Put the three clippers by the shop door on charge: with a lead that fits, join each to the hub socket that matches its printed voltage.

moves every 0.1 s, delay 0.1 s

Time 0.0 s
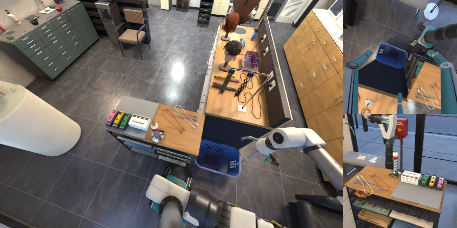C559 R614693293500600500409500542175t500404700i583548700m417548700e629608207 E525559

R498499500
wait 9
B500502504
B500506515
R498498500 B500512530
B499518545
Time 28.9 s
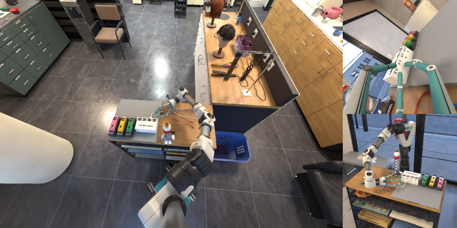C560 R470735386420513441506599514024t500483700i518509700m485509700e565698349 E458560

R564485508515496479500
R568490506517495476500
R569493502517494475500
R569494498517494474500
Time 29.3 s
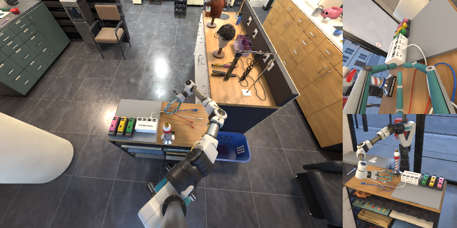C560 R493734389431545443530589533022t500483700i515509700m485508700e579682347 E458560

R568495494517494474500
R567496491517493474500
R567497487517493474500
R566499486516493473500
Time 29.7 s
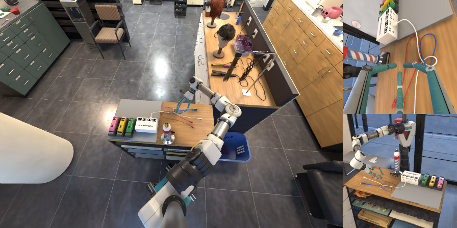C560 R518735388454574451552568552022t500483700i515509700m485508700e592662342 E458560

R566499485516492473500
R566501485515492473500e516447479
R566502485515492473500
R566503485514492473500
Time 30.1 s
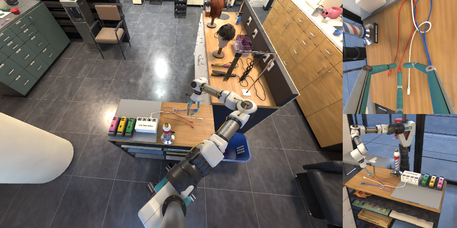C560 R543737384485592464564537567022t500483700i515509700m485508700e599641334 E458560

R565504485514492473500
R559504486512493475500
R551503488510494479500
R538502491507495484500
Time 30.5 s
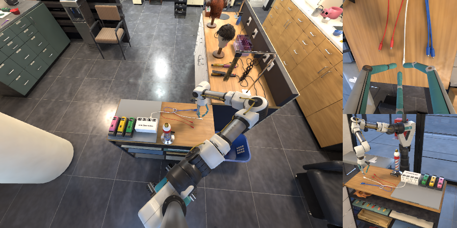C560 R567739381516596478564507576022t500483700i515509700m485508700e599625328 E458560

R526502494505497489500
R514501496503498494500
R506500498
hold
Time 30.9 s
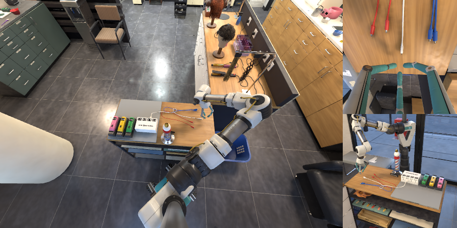C560 R574740380526595483562497578022t500483700i515509700m485508700e599621326 E458560

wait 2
R497500499500497498500
R493502500500494496500
R487506501499488493500
R481509502498483490500
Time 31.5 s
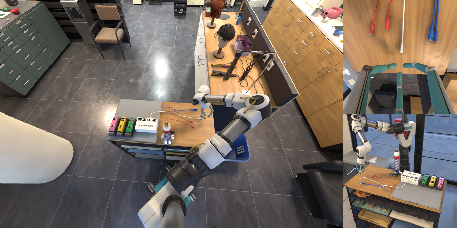C560 R573741381529594484558496581022t500483700i515509700m485508700e598624329 E458560

R477513502497478486500
R474515502496476484500
R476516503496478485500
R480516502496482487500
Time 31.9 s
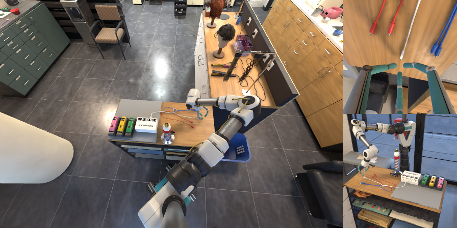C560 R567745382547588490535492593022t500483700i515509700m485508700e596643338 E458560

R487515501497488491500
R492515499498493494500
R497511499
R498508498
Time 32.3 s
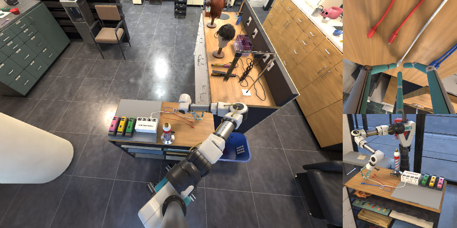C560 R563750383557582494520493598022t500483700i515509700m485508700e595662340 E458560

R500504499500499500500
hold
R500499499
hold
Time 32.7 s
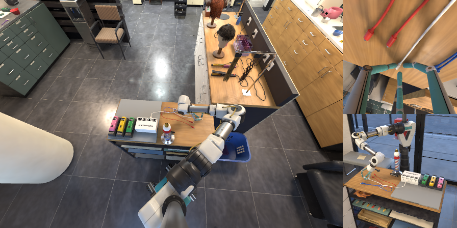C560 R563752383558582495519493598022t500483700i515509699m485508700e594663340 E458560

hold
R500503498t500506500i496497500m505497500
R500507498
R500507498t500506499i496497500m505497499
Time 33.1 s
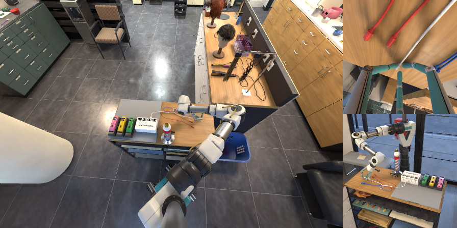C560 R563753383558582495519493598012t500487700i510507699m489506700e594664340 E458560

Rt500502500i498498501m505497500
Rt500503499i503499501m502499499
R500502499t500507498i498496499m507496497
Rt500511496i493493497m511493495
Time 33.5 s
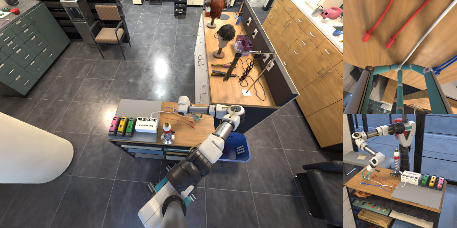C560 R563754384558581495519493598008t500488700i506506698m491506699e595665340 E458560

Rt500512496i492492496m512491495
R500500499t500511496m508492496
R500497499m506492496
R500492499
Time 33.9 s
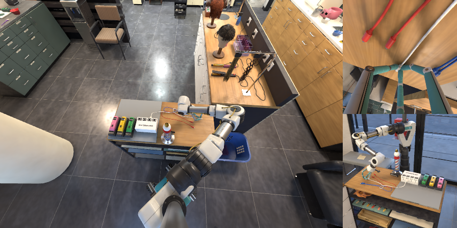C560 R563754384558582495519493598005t500489699i505505698m495505698e595665340 E458560

R500486498501500502500t500509497i495493497m503492498
R501479498501500505500t500507498i498494499m501494499
R502475498502500508500
R502473497502500511500t500509497
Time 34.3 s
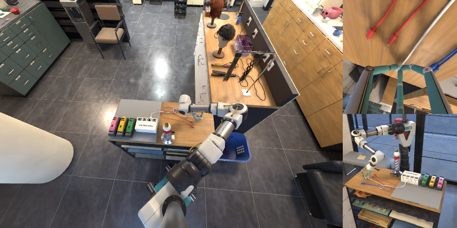C560 R563748383554584496519493598005t500488700i505505698m494505698e595652339 E458560

R502473496503500513500m502494499
R502477496502501512500t500510497i497494498
R502484497502501510500t500511496i496493497m503492498
R501491498t500510496i497493497m502493498
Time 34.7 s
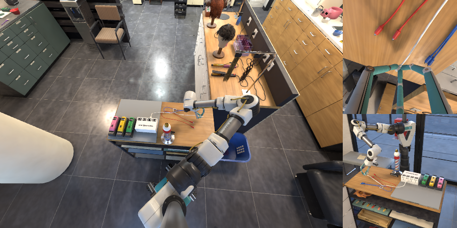C560 R563741383542591498521493598005t500488699i505505698m494504699e596630335 E458560

Rt500508497i498494498m501494498
hold
Rt500509497
hold
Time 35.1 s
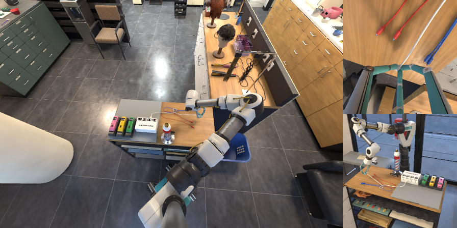C560 R563741383540592498521493598005t500488699i505505697m493504698e596628333 E458560

B500500501
B498497507
B495492520
B492485535
B490480548
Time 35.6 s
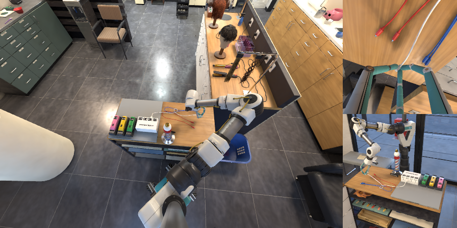C560 R564740384540592499521492598005t500488699i505505697m493504698e597628336 E458560

B487475558
B486472566
Rt500510497i499493498m500495499 B485469572
B485469575
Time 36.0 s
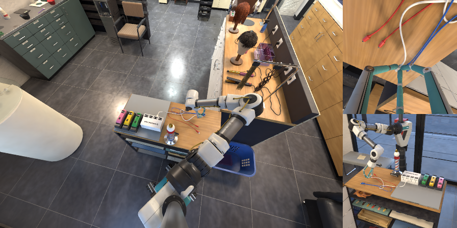C560 R564741384540592498521493598005t500488699i505505697m493504698e596628338 E458560

B484469575
B485471571
B486473564
B489477555
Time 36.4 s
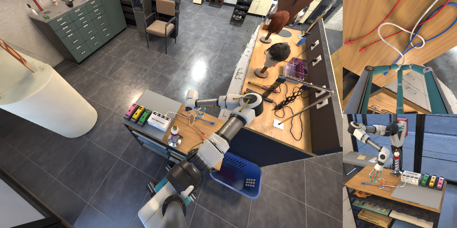C560 R563741383540592498521493598005t500488699i505504697m493504698e595628336 E458560

B491482543
B494488530
B496494516
hold
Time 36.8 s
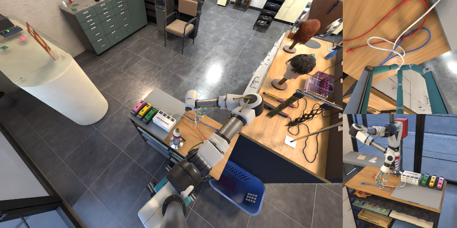C560 R562741382540592498521493598005t500488699i505504697m493504698e595628332 E458560

hold
hold
hold
hold
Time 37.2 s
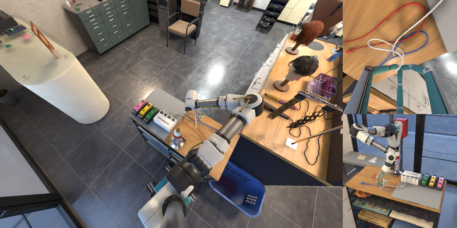C560 R562740382540592498521493598005t500488699i505504697m493504698e596628333 E458560

R497499501500501502500t501513496i497493498m501493499
R492497503501503505500t501513495i496492497m502493498
R484495506501506510500t501514495m502492498
R476494509501509515500t501513495
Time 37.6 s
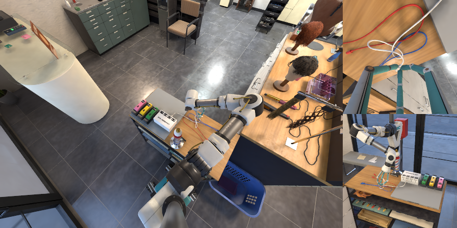C560 R561740384537593498523493597005t500489699i505504697m493504698e597628333 E458560

R468493512500512520500t501511496
R462492515500514523500
R460491517499515525500t501512496m502492499
R459492518498516526500
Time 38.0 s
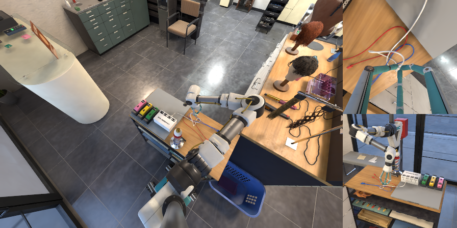C560 R548739388514599494538500593005t500488699i505504697m493504698e598630332 E458560

R459493518496516526500
R460493518495516525500
R460494518493516525500
R461494518492516525500
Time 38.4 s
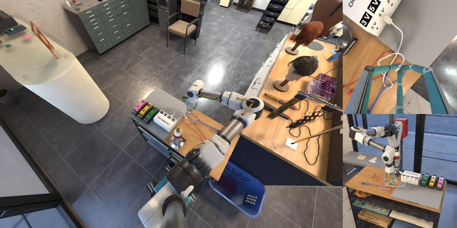C560 R532737394482598490552518583005t500488699i505504697m493504699e599637333 E458560

R461495518491515525500
R461496518491515525500
R461496519490514525500
R461497518488514524500t501513496i496491498m502492498
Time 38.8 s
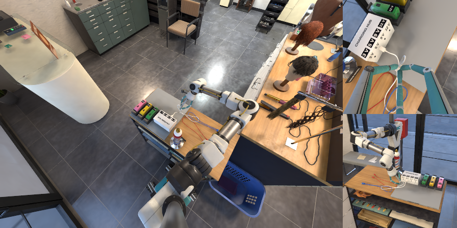C560 R516735401451586486557544570005t500488699i505504697m493504699e598646336 E458560

R461498518487513524500t501515495i495489497m504491497
R461500518486512524500t501516494i493488496m506490496
R461501518486511524500t501516494m507490496
R461502518485510524500t501516494
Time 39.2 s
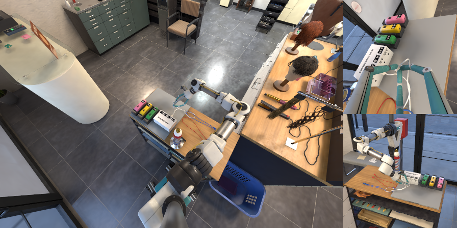C560 R501733408427566483550569552004t500488699i504504697m493503699e593660341 E458560

R460502518484509524500t501516494i494488495m506490496
R459504517483508524500
R458504517482507524500i489492495m515492493
R458505517483506523500e449562513
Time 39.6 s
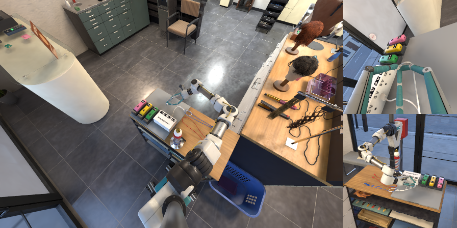C560 R486733414410539481532590531004t500488699i504504697m493503698e582678347 E458560

R457508516484506522500e443562509
R457512514485506519500e440559505
R458518511488507515500e444550502
R460521508491508511500t500512496i493492497m511493495e453538499
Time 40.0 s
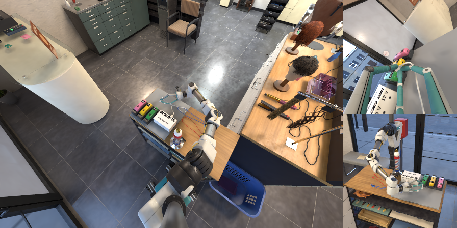C560 R471735421402511483509599511004t500489699i503505697m494504698e563698348 E458560

R465522504496509506500t500510497i495494498m509494496e468530495
R472520501498509503500e481524491
R481514498500507501500e492518491
R488509497500506500500e497512494
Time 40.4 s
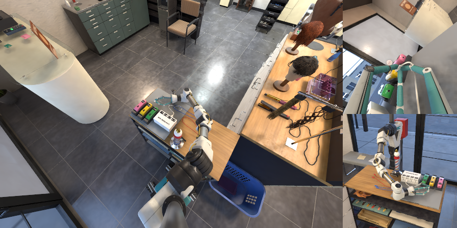C560 R459742423400502492502600505004t500489699i504506697m494504698e557708346 E458560

Re498506497
hold
Rt500512496i493492496m511493495
Rt500511497i495493497m509494496
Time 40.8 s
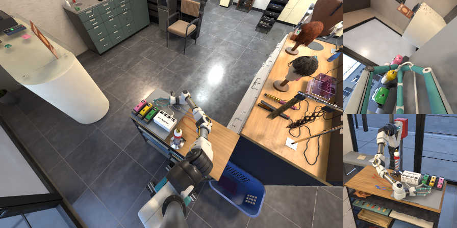C560 R457744424400503495503600505004t500489699i504506697m494504698e557709345 E458560

Ri494493497m510493496
Rm509494496
R498498496
R496499493
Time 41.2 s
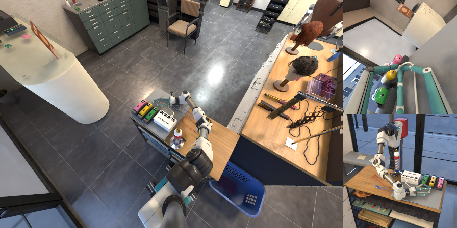C560 R457744424400503495503600505004t500489699i503506697m494505698e558709345 E458560

R494499490500500502500t500512496m510493495
R493499488
R493498488t500513495i492491496m512492494
R494499489t500514495i490490495m514491494
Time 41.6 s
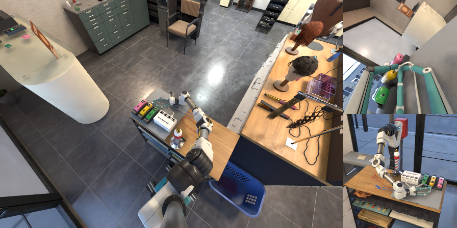C560 R455744421400503495503600505004t500489699i503506697m494505698e559710343 E458560

R495499491t500515495i489490495
R495499493
R496499494
R496499494
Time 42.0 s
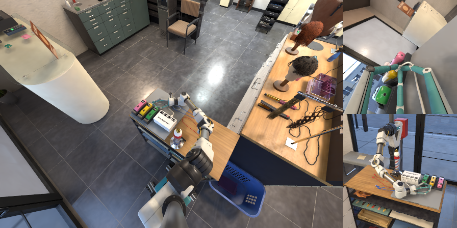C560 R454744419400503495503600505004t500490699i503506697m494505698e560710342 E458560

hold
hold
hold
R496499495
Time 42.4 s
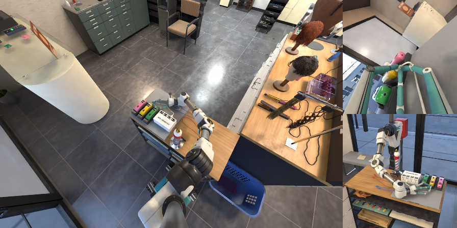C560 R453744418400503495503600505004t500490699i503506697m495505698e560710342 E458560

R495499494
R494499493
hold
R494498493
hold
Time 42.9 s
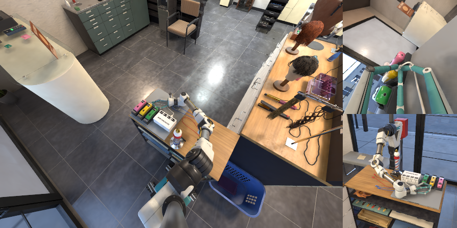C560 R453744418400503495503600505003t500490699i503506697m495505698e560710341 E458560

hold
R495499495
R497499496
R499499498m514490494
R500499500
R500499501
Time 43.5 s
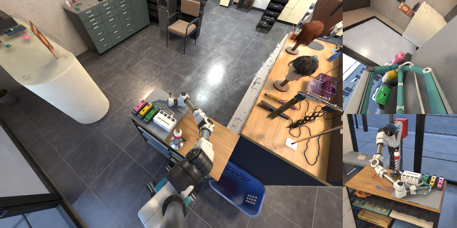C560 R453744418400503495503600505004t500490699i503506697m495505698e560711342 E458560

R499499501
hold
hold
R500498500
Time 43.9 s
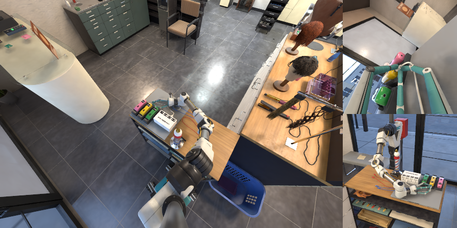C560 R454744420400503496503600505004t500490699i503506697m494505699e560711343 E458560

hold
hold
R500499499
R499499498
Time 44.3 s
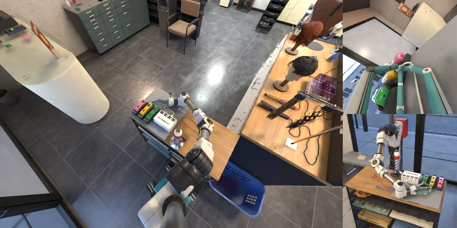C560 R454744420400503496503600505004t500490699i503506697m494505699e560711343 E458560

R498499496
R497499495
R497498495
R497498495
hold
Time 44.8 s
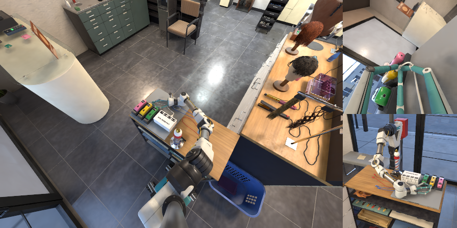C560 R453744419400503495503600505004t500490699i503506697m495505699e560711342 E458560

hold
hold
R496499495
R495499494
R494498493
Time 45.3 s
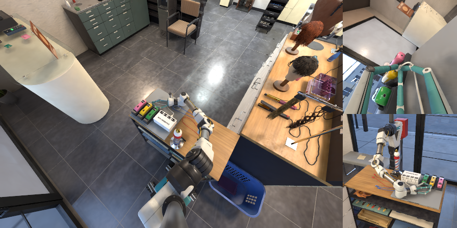C560 R453744419400503495503600505004t500490699i503506697m495505699e560711342 E458560

R494498493
hold
hold
R495499494
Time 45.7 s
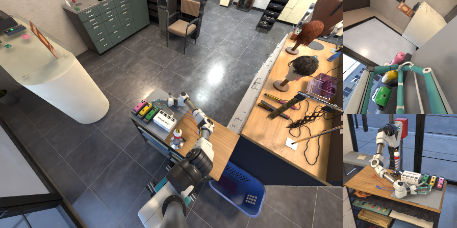C560 R452744418400503495503600505003t500490699i504506697m495505698e560711341 E458560

R496499496
R498499497
R499498499
R501498499
